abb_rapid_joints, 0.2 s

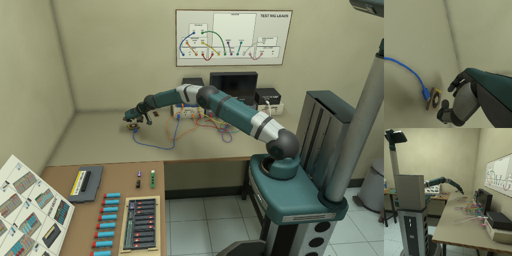R joints 44 68 48 13 -49, 642 -583 882, -5 -59 -81, 99 -12 2, 13, tips 17 27 106, 17 67 108, 6 43 74. Torso joints 606. Base. Camera 481 767 1633, -10 -85 -51, -99 11 2
MoveAbsJ [44.0,68.3,48.0,12.9,-49.3], vmax, fine, tool0;
g_MoveTo 12.9;
Set_thumb [16.9,27.2,106.3];
Set_index [17.2,66.9,108.0];
Set_middle [6.4,43.3,73.9];
Set_torso [606.1];
Set_base [0.0,0.0,0.0];

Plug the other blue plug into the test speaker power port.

MoveAbsJ [43.8,68.2,48.2,12.5,-49.2], vmax, fine, tool0;
g_MoveTo 13.5;
Set_thumb [17.0,26.6,106.8];
Set_index [16.8,67.2,108.1];
Set_middle [6.4,43.4,74.1];
